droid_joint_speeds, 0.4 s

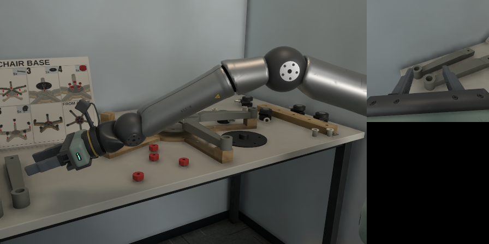R joints -35 65 4 53 150 11 24, 753 562 101, 69 66 -31, 69 -72 0, 60. Torso joints 379. Camera 75 974 427, 54 -79 -30, -82 -57 1

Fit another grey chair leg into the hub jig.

[0.10, 0.58, 0.52, -0.81, -0.51, -0.32, 0.01, 0.46, 0.000]
